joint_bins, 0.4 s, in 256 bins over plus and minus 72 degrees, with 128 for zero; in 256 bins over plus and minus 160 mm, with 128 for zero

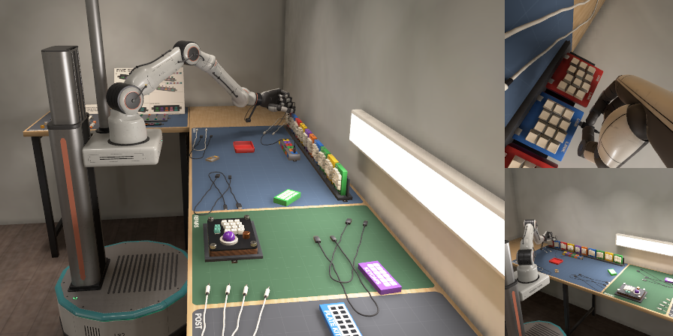R joints -38 57 74 60 -48 -104, 857 395 125, 85 -48 -20, 49 87 0, 0, tips 25 53 154, 26 78 156, 9 64 89, -15 62 79, -31 60 72. Torso joints 498. Base. Camera 351 -1863 659, 12 93 -35, 99 -12 1

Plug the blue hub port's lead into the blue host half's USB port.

128 129 128 128 128 128 0 128 129 127 128 127 127 128 128 128 128 128 128 128 128 128 128 128 128 128
